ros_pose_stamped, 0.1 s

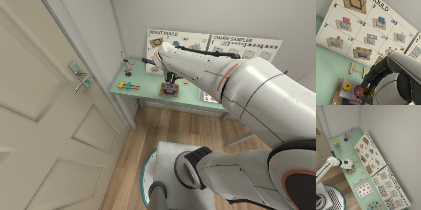R 508 152 103, 1 -2 -100, 94 -33 2, 14, tips 21 48 176, 34 84 178, 9 83 177, -14 61 80, -31 60 72. Base. Camera 10 166 584, 55 7 -83, 13 -99 0
pose: {position: {x: 0.5079, y: 0.1520, z: 0.1034}, orientation: {x: 0.815, y: 0.579, z: 0.001, w: 0.010}}
gripper: {position: 0.0143}
thumb: {thumb_x: 0.0209, thumb_y: 0.0483, thumb_z: 0.1759}
index: {index_x: 0.0344, index_y: 0.0843, index_z: 0.1776}
middle: {middle_x: 0.0090, middle_y: 0.0835, middle_z: 0.1773}
ring: {ring_x: -0.0142, ring_y: 0.0611, ring_z: 0.0796}
little: {little_x: -0.0313, little_y: 0.0598, little_z: 0.0721}
base: {forward: 0.0000, left: 0.0000, turn_left: 0.000}

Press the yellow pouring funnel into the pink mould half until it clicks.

pose: {position: {x: 0.5074, y: 0.1521, z: 0.0955}, orientation: {x: 0.815, y: 0.580, z: 0.001, w: 0.005}}
gripper: {position: 0.0003}
thumb: {thumb_x: 0.0237, thumb_y: 0.0804, thumb_z: 0.1637}
index: {index_x: 0.0307, index_y: 0.0672, index_z: 0.1709}
middle: {middle_x: 0.0082, middle_y: 0.0691, middle_z: 0.1705}
ring: {ring_x: -0.0143, ring_y: 0.0615, ring_z: 0.0794}
little: {little_x: -0.0307, little_y: 0.0598, little_z: 0.0721}
base: {forward: -0.0001, left: 0.0001, turn_left: 0.000}
